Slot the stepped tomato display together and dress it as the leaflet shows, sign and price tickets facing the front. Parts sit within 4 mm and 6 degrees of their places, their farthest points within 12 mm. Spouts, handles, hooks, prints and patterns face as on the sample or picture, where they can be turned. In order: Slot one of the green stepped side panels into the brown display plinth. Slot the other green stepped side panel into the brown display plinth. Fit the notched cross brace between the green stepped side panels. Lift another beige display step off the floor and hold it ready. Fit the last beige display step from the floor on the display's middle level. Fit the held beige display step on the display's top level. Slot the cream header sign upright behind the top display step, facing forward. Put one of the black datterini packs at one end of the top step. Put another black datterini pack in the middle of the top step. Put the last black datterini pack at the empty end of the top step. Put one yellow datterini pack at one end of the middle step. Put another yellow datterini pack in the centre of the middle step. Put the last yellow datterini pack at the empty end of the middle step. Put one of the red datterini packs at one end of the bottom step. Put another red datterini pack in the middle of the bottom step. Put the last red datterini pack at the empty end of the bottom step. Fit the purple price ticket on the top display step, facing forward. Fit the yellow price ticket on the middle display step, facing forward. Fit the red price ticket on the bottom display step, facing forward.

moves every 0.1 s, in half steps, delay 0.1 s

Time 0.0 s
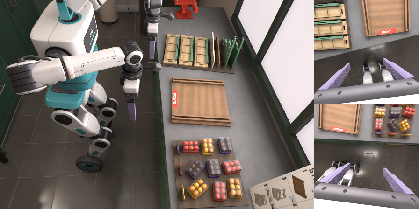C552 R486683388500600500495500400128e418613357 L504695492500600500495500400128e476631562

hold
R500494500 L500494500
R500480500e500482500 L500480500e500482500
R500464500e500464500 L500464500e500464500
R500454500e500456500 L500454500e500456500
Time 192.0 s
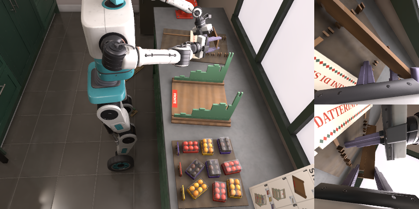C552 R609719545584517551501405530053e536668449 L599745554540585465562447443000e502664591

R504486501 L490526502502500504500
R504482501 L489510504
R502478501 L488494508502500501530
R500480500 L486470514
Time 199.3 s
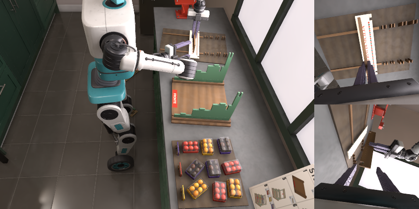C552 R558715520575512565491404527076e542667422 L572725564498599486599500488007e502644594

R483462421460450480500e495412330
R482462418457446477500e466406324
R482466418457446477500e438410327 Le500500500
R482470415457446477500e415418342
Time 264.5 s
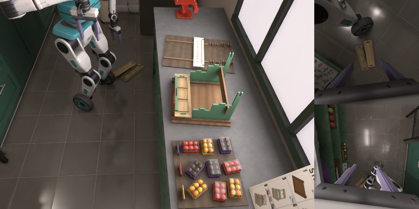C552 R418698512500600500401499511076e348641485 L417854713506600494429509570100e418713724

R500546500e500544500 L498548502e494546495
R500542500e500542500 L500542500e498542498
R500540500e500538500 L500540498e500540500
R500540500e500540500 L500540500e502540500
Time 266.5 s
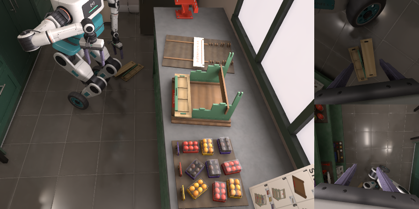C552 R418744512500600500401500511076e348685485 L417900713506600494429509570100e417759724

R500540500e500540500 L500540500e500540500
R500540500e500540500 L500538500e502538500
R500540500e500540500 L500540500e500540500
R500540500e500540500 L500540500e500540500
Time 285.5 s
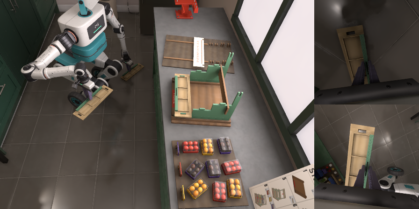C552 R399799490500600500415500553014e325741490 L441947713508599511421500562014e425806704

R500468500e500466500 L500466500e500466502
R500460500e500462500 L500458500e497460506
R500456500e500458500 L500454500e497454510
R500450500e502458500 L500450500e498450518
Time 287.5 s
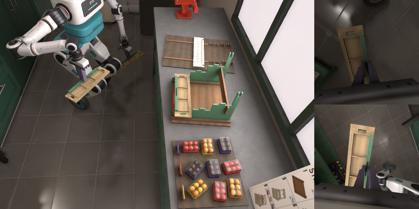C552 R399753490500600500415500553014e325696490 L441901713508599511422500562014e425759707

R500460500e500460500 L502460502e498460500
R500462500e500460500 L500462500e500462496
R500458500e500460500 L500460498e500460500
R500460500e500460500 L500460500e500460500
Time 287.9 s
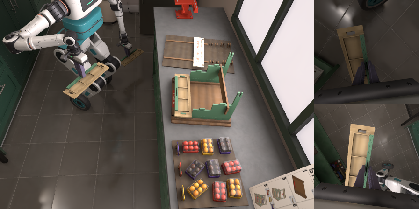C552 R399744490500600500415500553014e325687490 L441892713508599510422500562014e425750707

R500458500e500460500 L500458502e500458502
R500458500e500460500 L502456500e498458504
R500456500e500458500 L502458500e498458502
R500460500e500460500 L500462500e500462496
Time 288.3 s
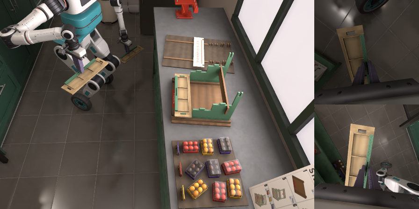C552 R399735490500600500415500553014e325678490 L441882714508599511421500562014e425741707

R500460500e500460500 L500460498e500460500
R500458500e500460500 L500458500e500460502
R500458500e500460500 L500458502e500460502
R500458500e500460500 L502460500e500460500
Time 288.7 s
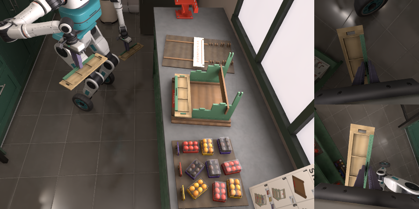C552 R399726490500600500415500553014e325669490 L441873713508599511421500562014e425732707

R500460500e500460500 L502462500e498462498
R500460500e500460500 L500462500e498462500
R500462500e500462500 L500462500e500462500
R500464500e500462500 L500462500e500462498
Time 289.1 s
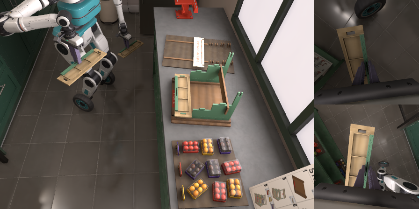C552 R399717490500600500415500553014e325660490 L441865713508599511422500562014e425723707

R500464500e500462500 L500464500e501464494
R500466500e500462500 L500468500e500468486
R500472500e500466500 L502474500e500474480
R500480500e500476500 L502480500e499480488
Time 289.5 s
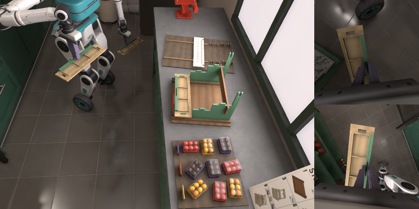C552 R399710490500600500415500553014e325652490 L441858713508599510421500562014e425716704

R500488500e500488500 L502488500e500488496
Re500496500
L500498500
hold
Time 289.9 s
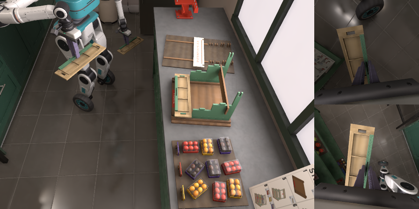C552 R399709490500600500415500553014e325651490 L441856713508599511421500562014e425715704

hold
hold
L501496494496502502500
L497494490493502505500
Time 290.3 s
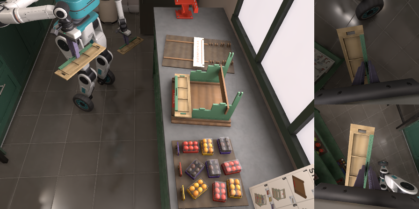C552 R399709490500600500415500553014e325651490 L441856713508599509422500562014e426714704

L493490487489502509500
L492488485485502508500
L491484487485502508500
L496476483481500508500
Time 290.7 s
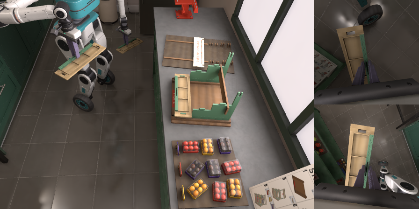C552 R399709490500600500415500553014e325651490 L439854710502600499423502564014e434711705

L499468476473498505500
L507464473470494497500
L520460468471490487500
L529454469478486482500
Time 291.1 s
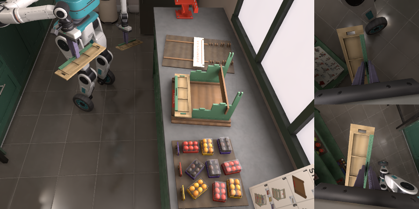C552 R399709490500600500415500553014e325651490 L441846704504598479420516558014e437705712

L537450472484484480500e482464558
L534456480492486485500e485468545
L524466486499490490500e484474537
L517472490503492494500e485478531
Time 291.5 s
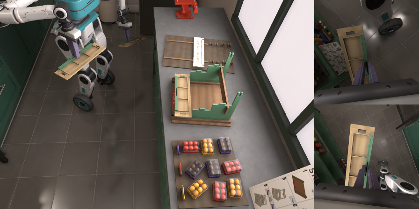C552 R399709490500600500415500553014e325650490 L448837699518595474417529548014e433698723

L515472490503492494500e491480523
L517472488503492494500e506480517
L519470488507492495500e525476509
L519466488509490495500e540472500
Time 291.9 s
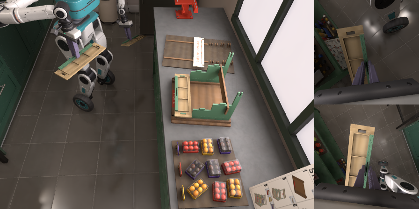C552 R399709490500600500415500553014e325651490 L452830696523595478415531543014e435693726

L519464492510488497500e543470497
L517468494510488497500e532476497
L513476495508492499500
L506486497504496498500
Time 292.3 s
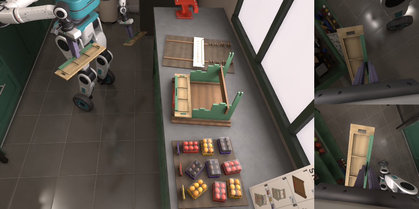C552 R399709490500600500415500553014e325650490 L456824695527596488413529539014e442688726

hold
hold
L502496498
L505488494502496502500
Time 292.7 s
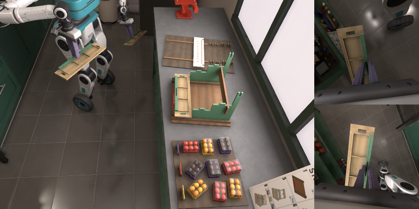C552 R399708490500600500415500553014e325650490 L456823694527596488413530538014e443687726

L507474489504492504500
L511452477507488509500
L516432465511482511500
L519416456512476515500
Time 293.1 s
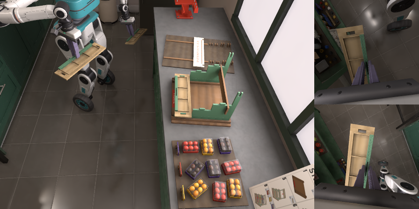C552 R399708490500600500415500553014e325650490 L459813690522597496408522531014e449680726

L517406450512476517500
L518404442510478515500
L519408434509480511500
L522410430507484509500
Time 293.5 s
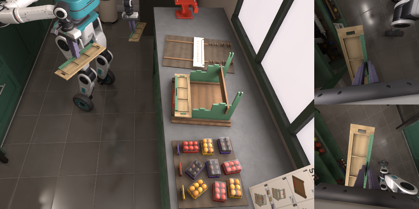C552 R399708490500600500415500553014e325650490 L463792677511599508402510516014e456672725

L522412426503486508500e533482475
L524412424503488506500
L524412424504488504500
L522412426504488504500
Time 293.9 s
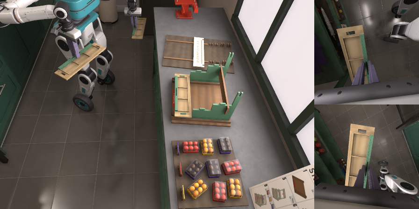C552 R399708490500600500415500553014e325651490 L468772660504599511400504506014e463668718

L524412428504490504500
L523408432502494504500
L521404436502496504500e535474455
L518400444502500502500e533466459
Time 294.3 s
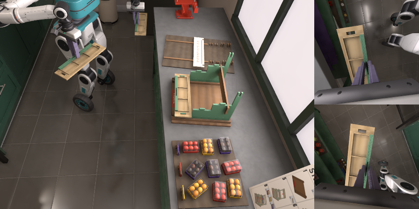C552 R399708490500600500415500553014e325650490 L473751645500599514400500500014e471664708

L517396450500504500500e528460461
L517392452500508500500
L515394453500508500500
L514406459500506500500
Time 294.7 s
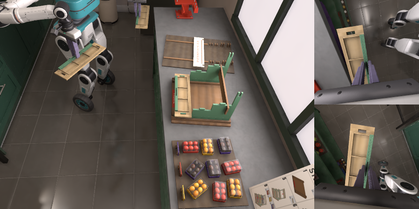C552 R399708490500600500415500553014e325651490 L476728634500599514400500505014e477655700

L512422467500506500500
L508446479
L505468487500502498500
L503486494
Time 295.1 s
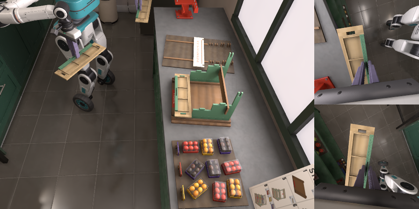C552 R399708490500600500415500553014e325651490 L478715629501599514400500508014e479651695

hold
L500500500
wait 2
L494496495500498500500
L487490491500496500500
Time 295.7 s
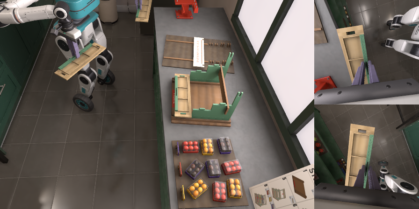C552 R399708490500600500415500553014e325651490 L478714628501599514400500508014e480650694

L476484481500494500500
L469478473500490500500
L465474470500488500500
L467476472500490500500
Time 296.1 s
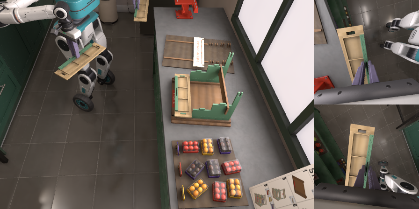C552 R399708490500600500415500553014e325651490 L473711624500599514400500501014e481649688

L474482479500492500500
L483488486500494500500
hold
L498498500
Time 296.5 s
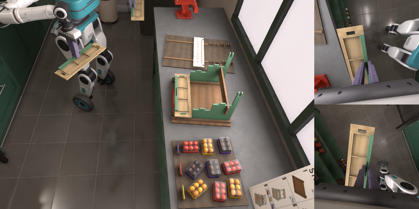C552 R399708490500600500415500553014e325651490 L468707620499599514400500496014e482648684

hold
hold
B500500499
B500500494
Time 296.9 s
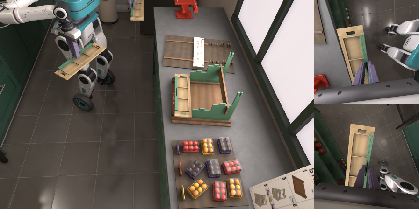C552 R399708490500600500415500553014e325651490 L467707620499599514400500496014e482648684

B500500483
B500500471
L500498498 B500500460
R496498500 B500500450
